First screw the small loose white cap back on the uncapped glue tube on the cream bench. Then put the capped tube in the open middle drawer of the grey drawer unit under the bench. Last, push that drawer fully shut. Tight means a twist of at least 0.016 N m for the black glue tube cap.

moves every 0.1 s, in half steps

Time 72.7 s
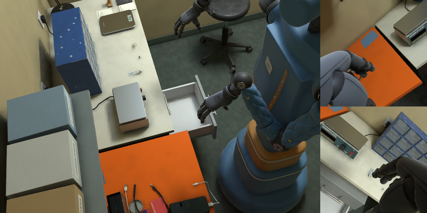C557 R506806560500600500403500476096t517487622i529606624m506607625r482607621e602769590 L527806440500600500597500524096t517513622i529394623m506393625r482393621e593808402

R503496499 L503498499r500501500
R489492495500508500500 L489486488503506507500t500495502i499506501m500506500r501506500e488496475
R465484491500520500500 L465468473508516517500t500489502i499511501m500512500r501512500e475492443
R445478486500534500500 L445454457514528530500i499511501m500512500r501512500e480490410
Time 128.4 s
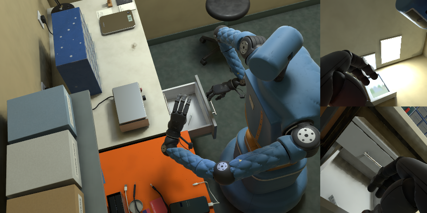C557 R542928536459591503410460484032t517523623i526571625m506571625r487540567e554836578 L499810455533499594491599505060t517491623i527415624m506415625r484415621e533808370

R568590493513476526500e563598441
R540596494509486516500e550586436
R517590495505494506500e536568436
R503574497e524548446
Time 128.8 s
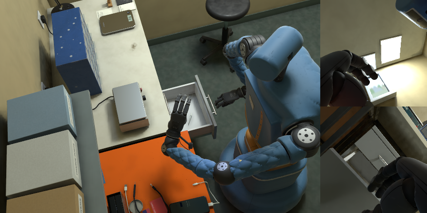C557 R551948534447584503419450470032t517523623i526571625m506571625r487540567e566855564 L499810455533499594491599505060t517491623i527415624m506415625r484415621e533808370

R496556498
R497530500501500499500
hold
R501498499
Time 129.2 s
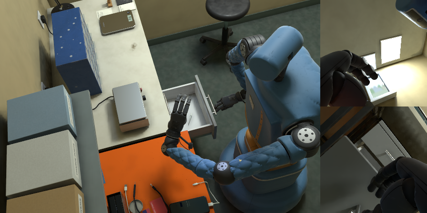C557 R551956534447585503419450470032t517523623i526571625m506571625r487540567e569860559 L499810455533499594491599505060t517491623i527415624m506415625r484415621e533808370

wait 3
R500498500
hold
R500498500
hold
hold
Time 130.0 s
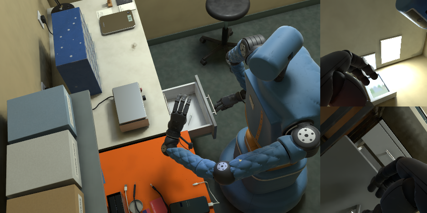C557 R550956534447585504419450470032t517523623i526571625m506571625r487540567e568860559 L499810455533499594491599505060t517491623i527415624m506415625r484415621e533808370

R467496490503498500500
R430498479506494500500
R404498470510492502500
R383496465513488502500e434486495
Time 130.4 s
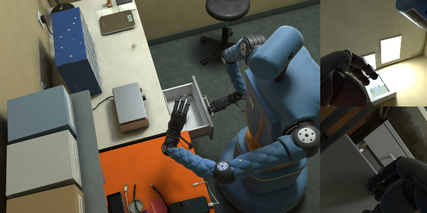C557 R539956531446584505420451465028t517523623i526571625m506564623r487540567e562858559 L499810455533499594491599505060t517491623i527415624m506415625r484415621e533808370

R369498458516486499500m500509502e427484490
R372498459518484500500m500510502e431482486
R376496460518484500500m500510502e437484481
R376494460518484500500m500509502e441484475
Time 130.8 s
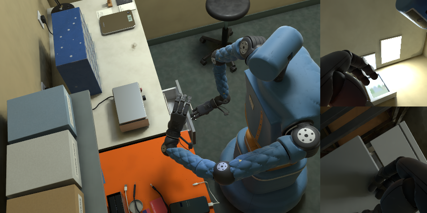C557 R508957522446583511425458449031t517523623i526571625m506568624r487540567e548855556 L499810455533499594491599505060t517491623i527415624m506415625r484415621e533808370

R378494459517484498500m500509502e444486470
R382496461517484498500m500509502e448490466
R396496467514488498500e457494464
R414496472510492499500e465498464
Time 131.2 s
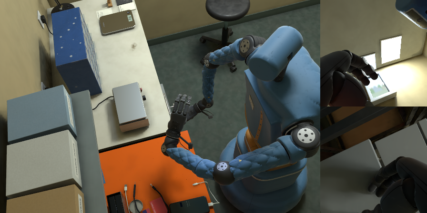C557 R485957515445582515430465438033t517523623i526571625m506574625r487540567e538852549 L499810455533499594491599505060t517491623i527415624m506415625r484415621e533808370

R436494479506494500500
R454494485506496500500m500503500
R464496487
R468496488503498500500m500501500
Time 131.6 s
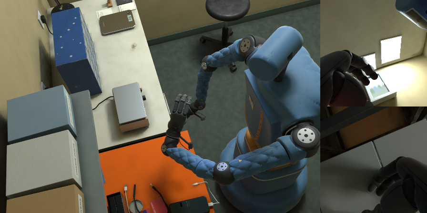C557 R474956512445582516432467435035t517523623i526571625m506576625r487540567e534852544 L499810455533499594491599505060t517491623i527415624m506415625r484415621e533808370

R482498492m500498499
Rm500498500
R494496500
hold
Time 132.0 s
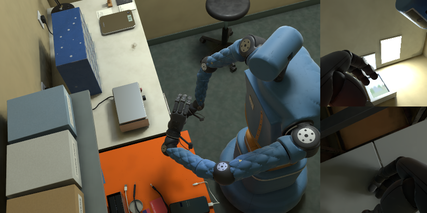C557 R473956511445582516433467434031t517523623i526571625m506569624r487540567e533853543 L499810455533499594491599505060t517491623i527415624m506415625r484415621e533808370

R500496503t500497500i500503500m500506501
R514496506t500491500i501509500m500514501
R533494510t500486500i501513500m500521500
R564480515m500518499
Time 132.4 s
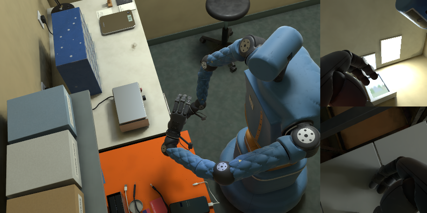C557 R478956512445582516432467434053t517513623i527581625m506585625r487540567e534852545 L499810455533499594491599505060t517491623i527415624m506415625r484415621e533808370

R585466520m500506500e511472560
R577452520m500498500e506464561
R557446513i500501500e504464553
R538456509m500497500
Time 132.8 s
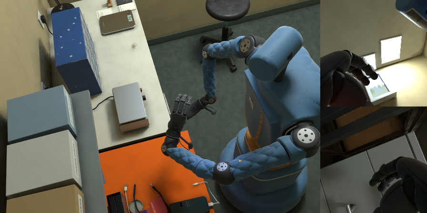C557 R493946516445582516432467434061t517508623i527585625m506586624r487540567e536845558 L499810455533499594491599505060t517491623i527415624m506415625r484415621e533808370

R524472506
R513486502
hold
hold
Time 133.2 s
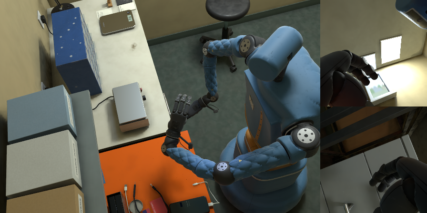C557 R495944517445582516432467434060t517508623i527585625m506585625r487540567e537843561 L499810455533499594491599505060t517491623i527415624m506415625r484415621e533808370

hold
hold
hold
hold
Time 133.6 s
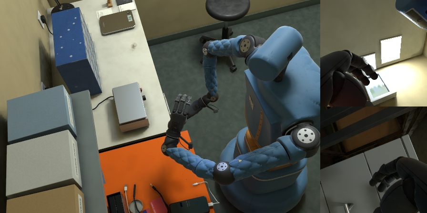C557 R495944517445582516432467434060t517508623i527585625m506585625r487540567e537843561 L499810455533499594491599505060t517491623i527415624m506415625r484415621e533808370

hold
hold
hold
hold
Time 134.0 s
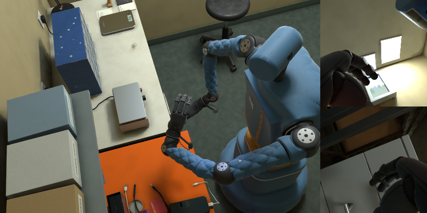C557 R495944517445582516432467434060t517508623i527585625m506585625r487540567e537843561 L499810455533499594491599505060t517491623i527415624m506415625r484415621e533808370

done
